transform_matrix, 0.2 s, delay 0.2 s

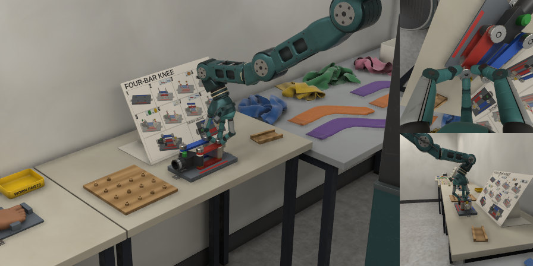R 557 -60 99, 12 -1 -99, 99 -8 12, 20, tips 0 -18 151, 16 9 151, -16 9 152. Base. Camera -598 1562 1052, 55 -72 -42, -80 -60 -1
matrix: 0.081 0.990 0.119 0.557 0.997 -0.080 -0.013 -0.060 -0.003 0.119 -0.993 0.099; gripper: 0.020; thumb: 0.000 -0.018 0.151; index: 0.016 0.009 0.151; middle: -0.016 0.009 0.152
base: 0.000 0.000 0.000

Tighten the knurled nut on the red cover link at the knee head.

matrix: 0.693 0.716 0.087 0.557 0.721 -0.687 -0.085 -0.059 -0.001 0.121 -0.993 0.099; gripper: 0.005; thumb: 0.000 -0.008 0.146; index: 0.002 0.001 0.144; middle: -0.002 0.000 0.144
